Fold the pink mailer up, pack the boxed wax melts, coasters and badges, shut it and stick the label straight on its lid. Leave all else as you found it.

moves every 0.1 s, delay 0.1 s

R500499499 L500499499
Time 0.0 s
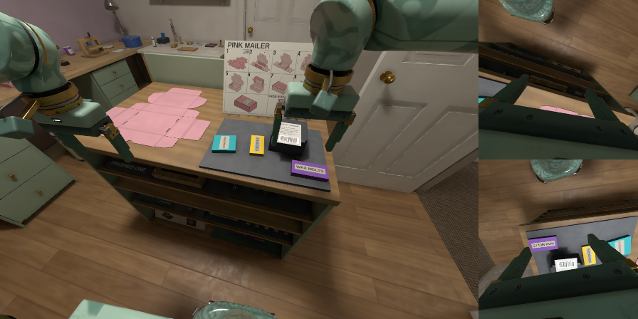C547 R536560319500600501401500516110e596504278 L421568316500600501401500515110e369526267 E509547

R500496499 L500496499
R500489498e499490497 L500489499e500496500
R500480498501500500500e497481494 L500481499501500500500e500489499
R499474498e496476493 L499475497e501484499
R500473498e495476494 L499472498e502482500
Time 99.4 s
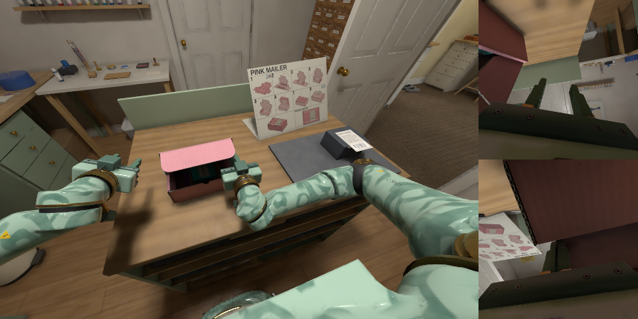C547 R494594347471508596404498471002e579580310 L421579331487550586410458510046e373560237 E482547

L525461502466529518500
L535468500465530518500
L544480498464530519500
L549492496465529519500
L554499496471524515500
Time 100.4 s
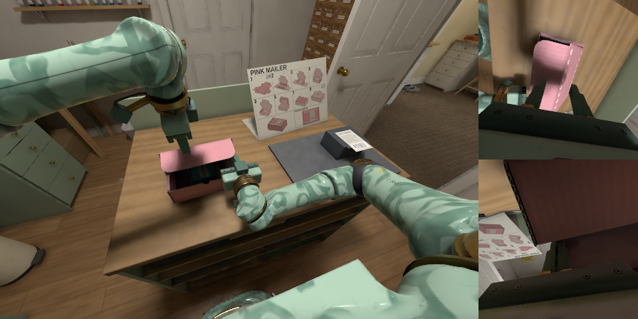C547 R494595347471508595404498471002e579580309 L469571330491597524470474592046e411526281 E482547

L514522504
L505510502
R502501493
R505504485e503505496
R508505478e504508494
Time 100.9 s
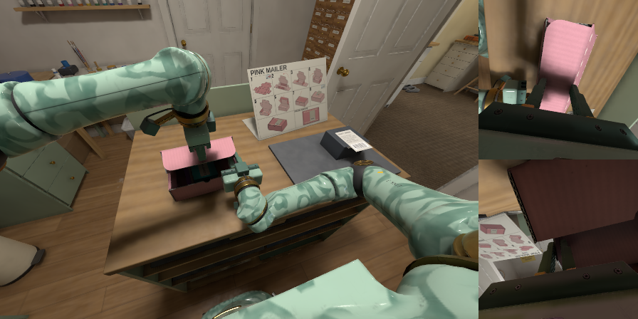C547 R495595343471508596404498471012e580582309 L474576331491597525470474592046e415530283 E482547

R509505476e504511491
R517504485500506500500e505514487
R528502501500514500500e506515484
R532498523500512499500e516497495 L500504500
R530495543498503497500e529470509 L500506498
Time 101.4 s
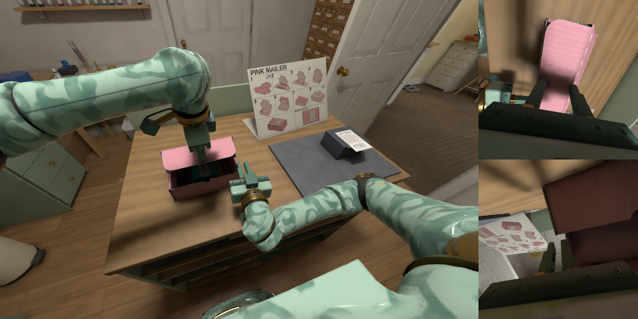C547 R506597341484508598401498484012e585586304 L474576331491597525470474592046e415530283 E482547

R523495552490491492500e540442518 L500507498
R514498549480480486500e544425516 L500507498
R503501543473474481500e536425510 L500507498
R490503539471472480500e513434511 L499506497
R481503535473473482488 L499506497
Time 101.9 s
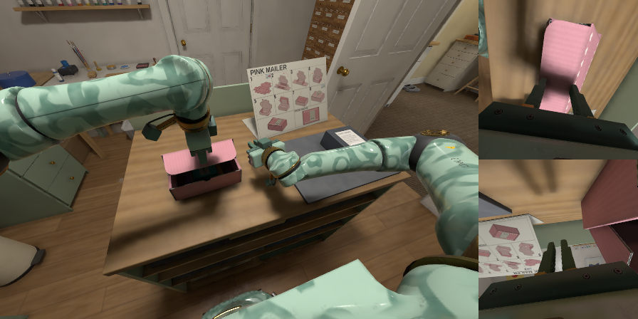C547 R511597366461548579414511451012e601552311 L474579330492596525470474592046e414531283 E482547

R478502527478477486500e477452520 L499506497
R479502521481481488500 L498505498
R481502518483483488500 L498505499
R477503513482483488500e457483517 L498505499
R471506506481481487500e450504517 L499506499
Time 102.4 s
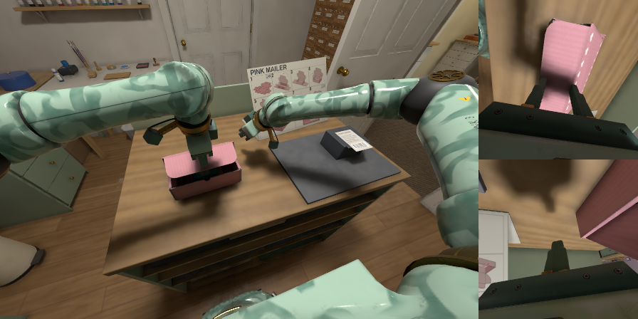C547 R500598379455579541439506421000e584533321 L475581328492597525470474592046e414532283 E482547

R467509500480480486500e440513516 L499506499
R463510493480480487500 L499506499
R460510487482481488500 L498505499
R457511479486485491500 L499505498
R454513473493493495500
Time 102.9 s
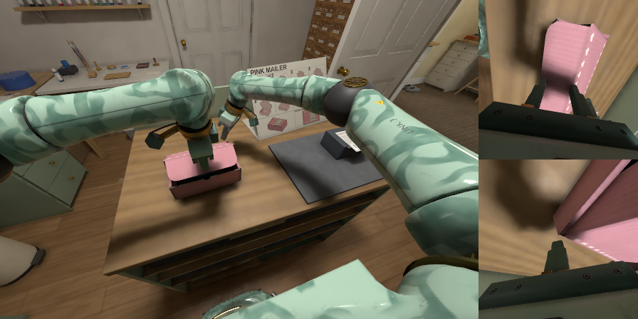C547 R480603374468595497469486406000e548540325 L475583328492597525470474592046e414533282 E482547

R457514471
R467511470e486499497
R479510473
R493503487
hold
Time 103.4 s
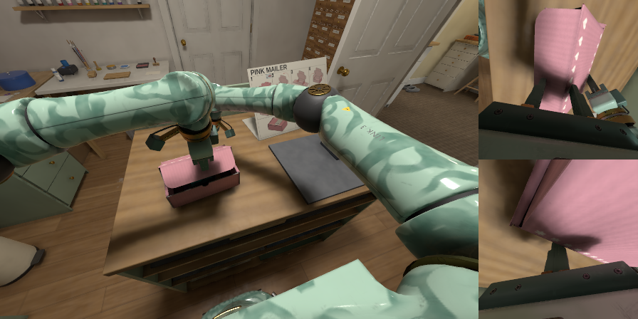C547 R465608361470595495470486406000e540541323 L475583327492597524469474592046e414534282 E482547

hold
hold
L496504504500495500500
L493508509500491500500
L493510511501493500500e502510501
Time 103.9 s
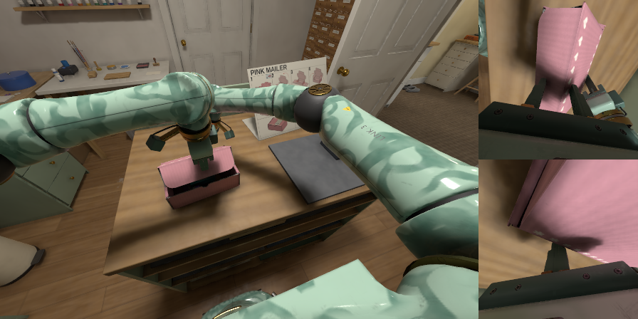C547 R465608361469595495470485406000e540541323 L473585329490597523463475590046e414534283 E482547

L494512512
L494513512
L495513511
L497512505
L501511497
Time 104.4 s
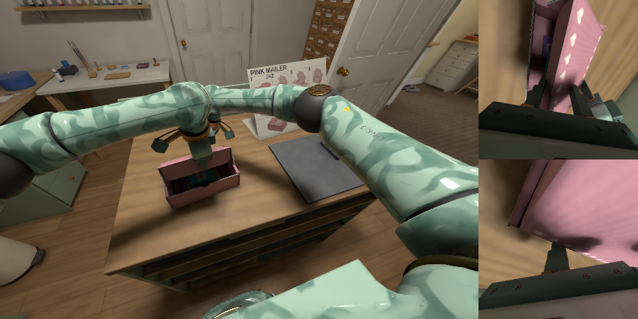C547 R465608362469595495469485406000e540541323 L471591334490597524461474588047e415540283 E482547

L503512492
L505512489498500500500
L506511486494500497500
L507509484490500495516
L505506488491500496500
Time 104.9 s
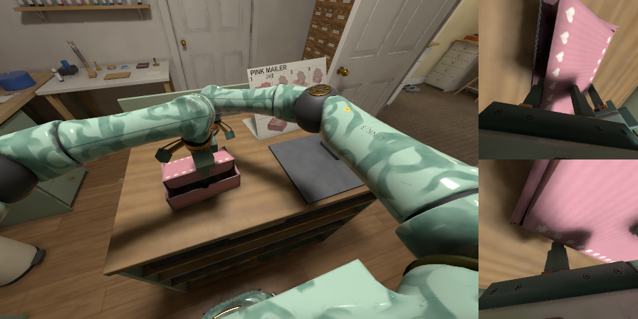C547 R465608362469595495469485406000e540541323 L473595329492598518460480590064e414542283 E482547

hold
hold
L501501498
hold
hold
